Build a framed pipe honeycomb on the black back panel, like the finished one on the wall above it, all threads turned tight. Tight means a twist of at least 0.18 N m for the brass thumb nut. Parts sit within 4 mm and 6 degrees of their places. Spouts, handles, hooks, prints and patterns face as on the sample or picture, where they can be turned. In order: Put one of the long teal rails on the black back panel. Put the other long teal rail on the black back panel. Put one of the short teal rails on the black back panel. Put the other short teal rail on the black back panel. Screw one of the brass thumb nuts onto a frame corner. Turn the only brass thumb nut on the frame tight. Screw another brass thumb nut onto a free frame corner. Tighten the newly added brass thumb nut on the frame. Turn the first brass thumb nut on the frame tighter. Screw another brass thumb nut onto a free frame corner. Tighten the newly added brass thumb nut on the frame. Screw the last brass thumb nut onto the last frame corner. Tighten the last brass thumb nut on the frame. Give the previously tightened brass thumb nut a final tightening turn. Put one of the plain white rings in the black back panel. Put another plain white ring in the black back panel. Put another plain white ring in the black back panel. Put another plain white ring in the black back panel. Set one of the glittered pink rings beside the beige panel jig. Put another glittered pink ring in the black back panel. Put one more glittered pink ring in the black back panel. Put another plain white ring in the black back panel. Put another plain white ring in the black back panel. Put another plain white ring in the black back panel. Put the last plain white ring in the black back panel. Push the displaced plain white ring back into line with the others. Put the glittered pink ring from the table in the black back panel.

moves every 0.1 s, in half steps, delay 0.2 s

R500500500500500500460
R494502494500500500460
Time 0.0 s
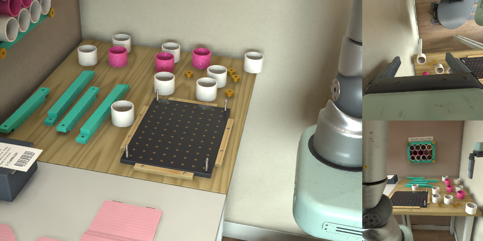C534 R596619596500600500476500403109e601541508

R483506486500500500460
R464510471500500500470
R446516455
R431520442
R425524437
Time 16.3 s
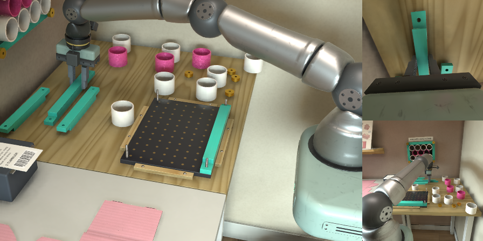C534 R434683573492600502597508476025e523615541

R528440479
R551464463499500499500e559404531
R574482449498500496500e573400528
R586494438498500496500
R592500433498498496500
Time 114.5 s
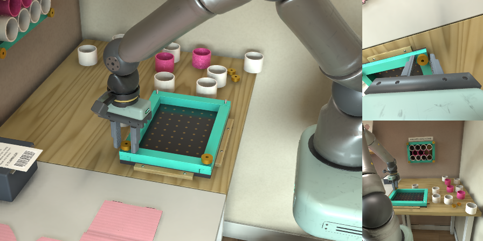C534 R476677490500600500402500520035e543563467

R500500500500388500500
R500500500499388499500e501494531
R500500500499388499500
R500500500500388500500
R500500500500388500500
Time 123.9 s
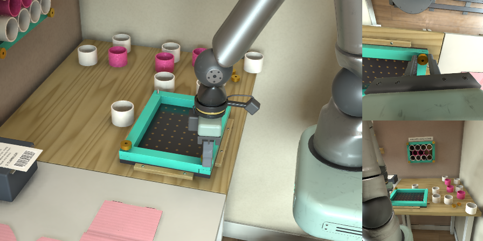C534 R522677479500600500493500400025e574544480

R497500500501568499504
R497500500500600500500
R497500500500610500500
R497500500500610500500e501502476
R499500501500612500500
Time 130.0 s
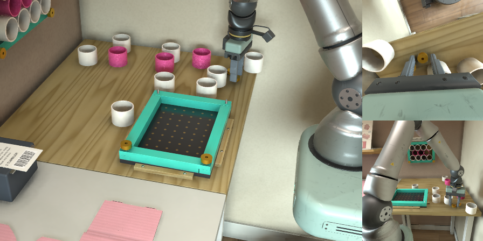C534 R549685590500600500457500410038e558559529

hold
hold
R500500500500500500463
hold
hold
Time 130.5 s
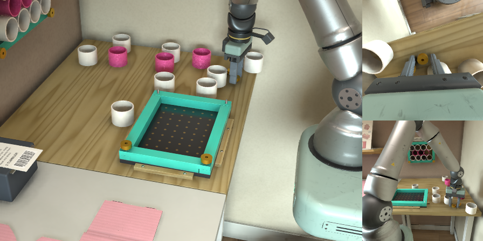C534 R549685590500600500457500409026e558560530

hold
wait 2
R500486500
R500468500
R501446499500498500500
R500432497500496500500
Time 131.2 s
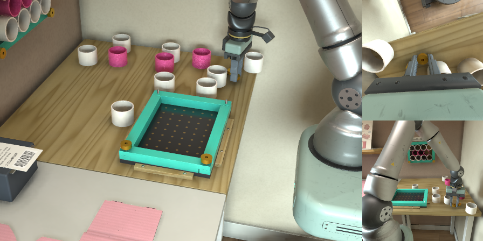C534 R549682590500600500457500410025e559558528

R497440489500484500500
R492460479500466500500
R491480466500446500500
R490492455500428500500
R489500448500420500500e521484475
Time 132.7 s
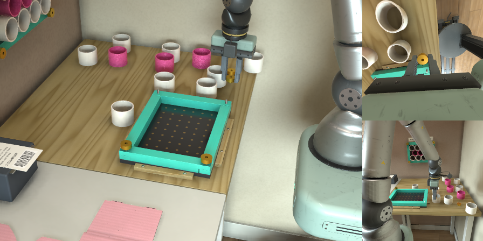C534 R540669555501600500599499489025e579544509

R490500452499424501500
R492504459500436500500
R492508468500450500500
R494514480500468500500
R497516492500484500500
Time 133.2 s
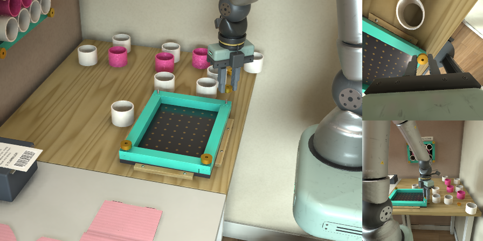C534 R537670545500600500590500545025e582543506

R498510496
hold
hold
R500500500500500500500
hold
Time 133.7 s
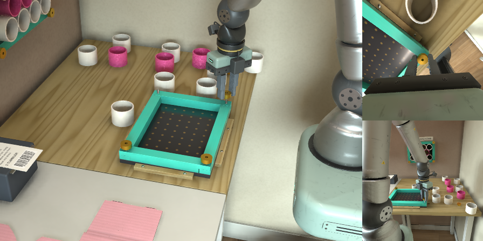C534 R537673543500600500586500551025e580543507

R501504501
R503508500
R503508500
R501508499
R500508500
R500508500
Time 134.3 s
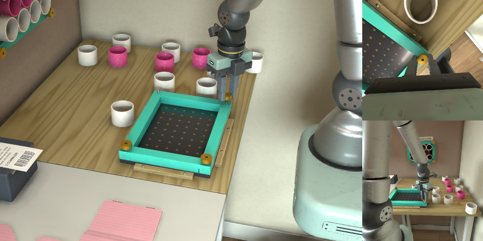C534 R538674543500600500586500551025e579544508

R500508500
R500508500
R500500500
hold
hold
hold
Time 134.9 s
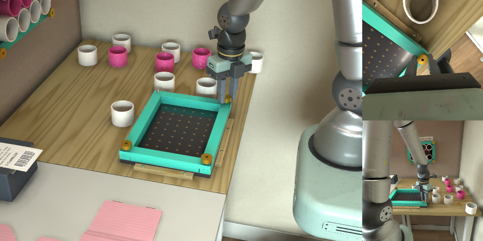C534 R538676543500600500586500551025e578544508

hold
hold
R500500500500500500504
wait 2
R500500500500530500500
R500500500500576500500
R500500500500604500500
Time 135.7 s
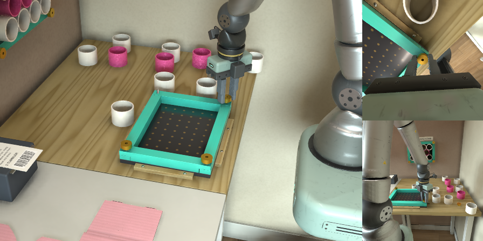C534 R538676543500600500590500543025e578544508

R500500500500612500500
R500500500500614500500
R500500500500614500500
R500500500500614500500
R500500500500614500500
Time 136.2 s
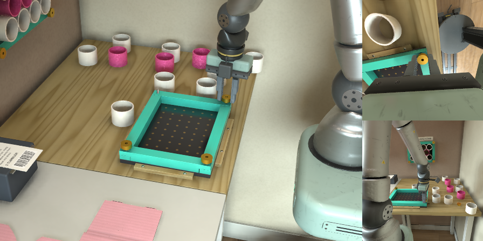C534 R537676543500600500583500444025e576544506

R500500500500614500500
R500500500500612500500
R501500499500614500500
R501500499500614500500e484502482
R500500500500614500500
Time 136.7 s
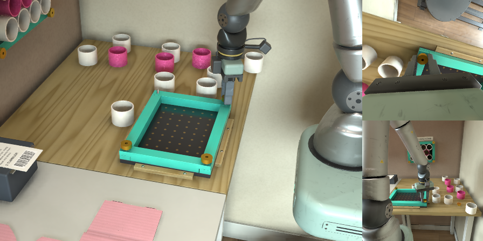C534 R537676543500600500490500400025e573545503

R500500500501614499500
R500500500500614500500
R500500500500612500500
R500500500501612499500
R499500499501614499500
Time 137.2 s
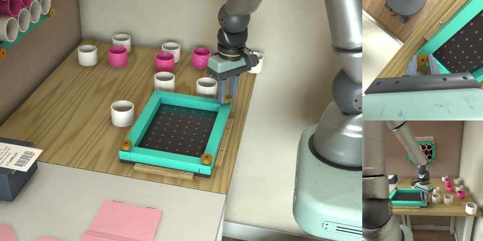C534 R538676543499600500404499471025e569545498

R499500499500614500500
R500500500500614500500e471512470
R500500500500614497500
R500500500500614497500
R500500500499612499500
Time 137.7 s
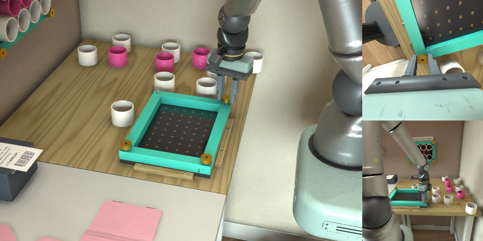C534 R537676543500600500422499563025e563548491

R500500500500612497500
R500500500500614497500
R501500499499614499500
R501500499499614499500
R500500500499612499500
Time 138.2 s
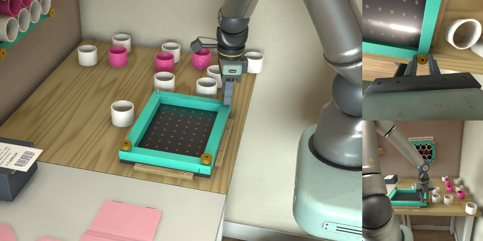C534 R537676543500600500519500598025e553553481

R500500500499582499500
R500500500499538499500
hold
hold
R500500500500500500510
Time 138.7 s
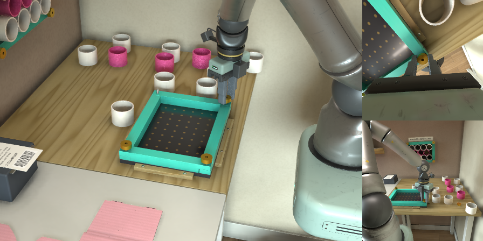C534 R537676543500600500571500571025e546559474

hold
hold
hold
R500500500500488500500
R501500499500448500500
R501500499499406499500
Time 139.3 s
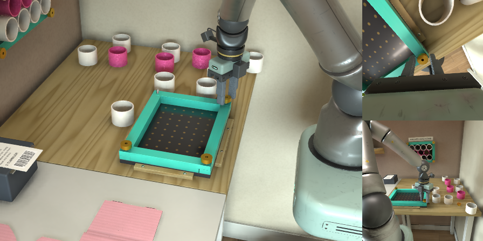C534 R537676543500600500568500573035e546559474

R500500500497390500500
R499500501499388501500
R500500500500386500500
R501500499500386500500
R500500500500386500500
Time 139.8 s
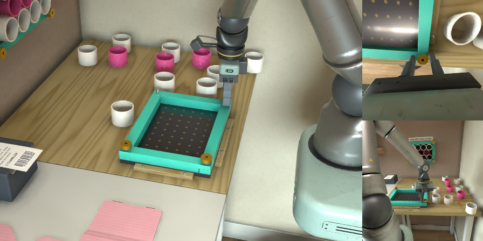C534 R537676543500600500488500599035e557550485

R501500501500386500500
R500500500500388500500
R500500500500388500500
R500500500500388500500
R500500500499386499500
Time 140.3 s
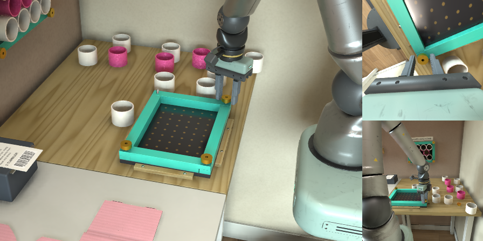C534 R538676543500600501407500536035e566546495

R500500500499386499500
R500500500499388501500
R500500500499388501500
R500500500500386500500
R500500500500386500500e509500508
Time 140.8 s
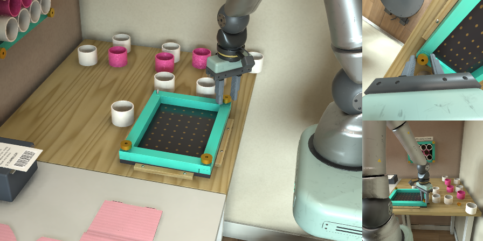C534 R538676543499600500424500435035e571545501

R500500500500388500500
R499500499500386500500
R500500500500386500500
R500500500500386500500
R500500500500388500500
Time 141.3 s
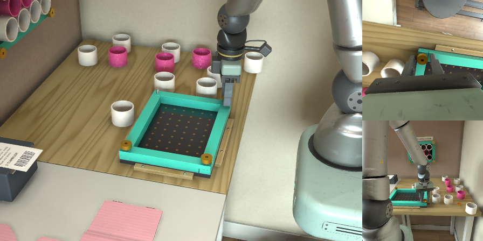C534 R537676543500600500522500402035e574545504

R500500500500388500500
R500500500500386500500
R500500500500386500500
R501500501500386500500
R500500500500388500500
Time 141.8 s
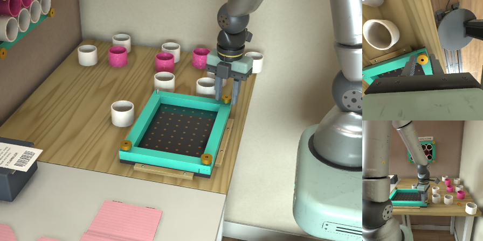C534 R537676543500600500596500473035e577544507

R500500500500398500500
R500500500500438500500
hold
hold
R501500499500500500483
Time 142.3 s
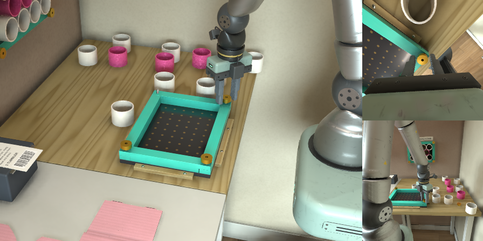C534 R537676543500600500586500551035e579544509

hold
R500500500
hold
hold
R500500500499530501500
R500500500500578500500
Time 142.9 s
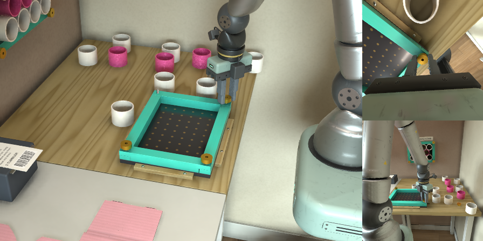C534 R538676543500600500586500551025e579544509

R500500500500606500500
R500500500500612500500
R500500500500614500500
R500500500500614500500e487500485
R500500500500614500500
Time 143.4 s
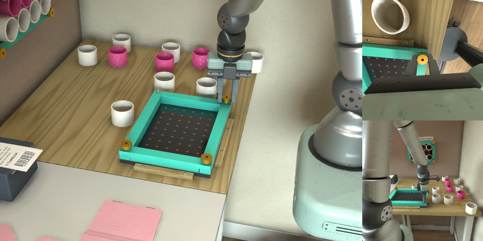C534 R537676543500600500596500473025e577544507

R500500500500614500500
R500500500500614500500
R501500499500614500500
R501500499500612500500
R500500500501612499500
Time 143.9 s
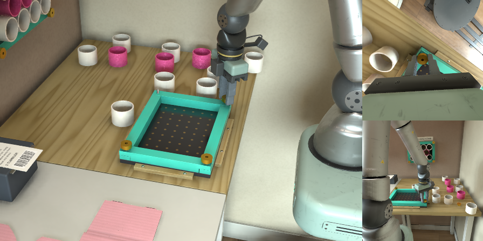C534 R537676543500600500511500401025e573545504

R501500499501614499500
R501500499501614499500
R500500500501614499500e480504478
R500500500501614499500
R500500500501612499500
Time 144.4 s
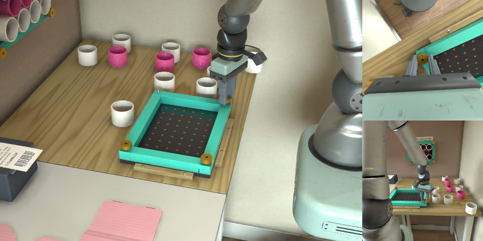C534 R537676543499600500418499443025e570545499

R500500500501614499500
R500500500500614497500
R500500500499614499500e471510470
R500500500499614499500
R499500499499612499500
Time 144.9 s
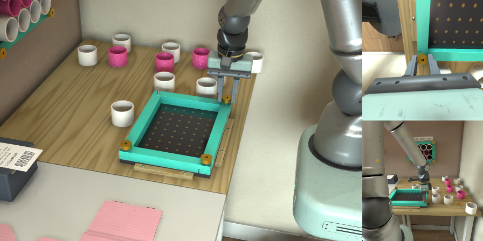C534 R538676543499600500411499546025e564547493

R499500499499614499500
R499500499499614499500
R499500499499612499500
R499500499499614499500
R499500499499614499500
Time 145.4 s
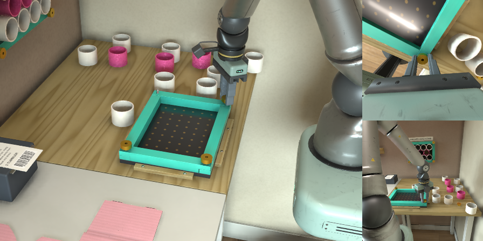C534 R538676543500600501487499599025e555552483

R500500500500612500500
R500500500500582500500
R500500500500538500500
hold
hold
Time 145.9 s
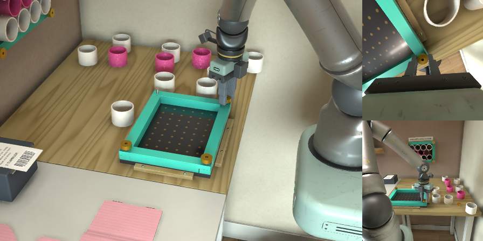C534 R538676543500600500571500571025e546559475

R500500500500500500510
hold
hold
hold
R500500500500488500500
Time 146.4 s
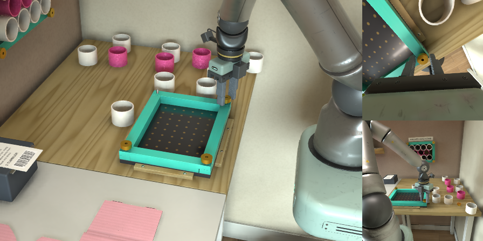C534 R537676543500600500571500570035e546559474

R500500500500446500500
R500500500497406500500
R501500501497390500500
R500500500500388500500
R501500499500386500500
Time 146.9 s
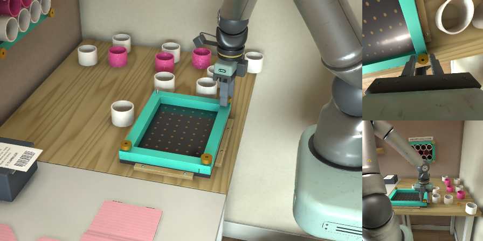C534 R538676543500600500509500600035e553553482

R500500500500386500500
R500500500500388500500
R500498500500388500500e529486528
R500500500499388501500
R500500500499386501500
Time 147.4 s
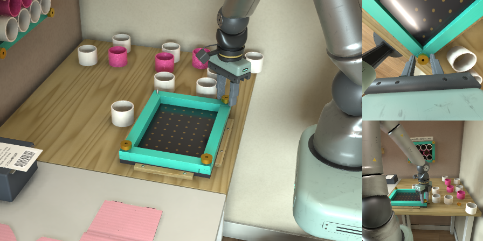C534 R537676543500600501416500555035e563548491

R500500500500386500500
R500500500500388500500
R500500500500388500500
R500500500500386500500
R500500500500386500500
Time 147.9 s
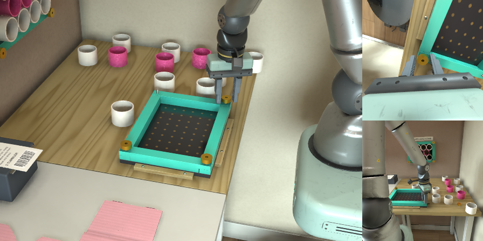C534 R538676543500600500412500452035e569545498

R500500500500388500500
R500500500500388500500
R500500500500386500500
R500500500500386500500
R500500500500388500500
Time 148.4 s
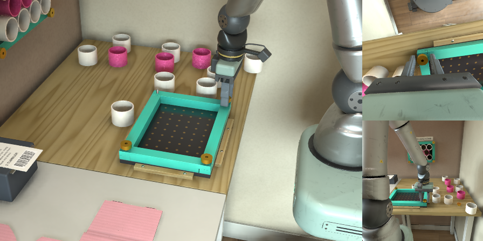C534 R538676543499600500500500400035e573545503

R500500500500388500500
R500500500500386500500e504500507
R500500500500386500500
R500500500500386500500
R500500500500386500500
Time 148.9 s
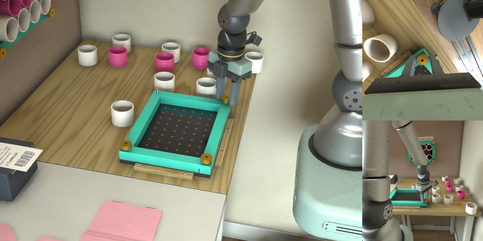C534 R537676543500600500583500444035e575544506

R500500500500388500500
R500500500500388500500
R501500499500398500500
R500500500500438500500
R500500500
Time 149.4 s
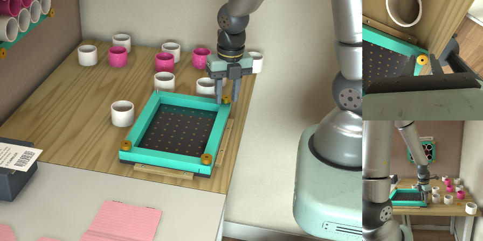C534 R538676543500600500588500548035e578544509

hold
hold
R500500500500500500484
hold
hold
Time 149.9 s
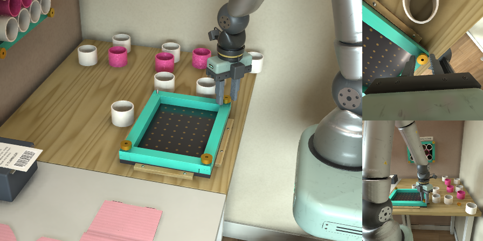C534 R537676543500600500586500551026e578544510

hold
R500500500500512500500
R500500500500552500500
R500500500500592500500
R500500500500610500500
R500500500500614500500
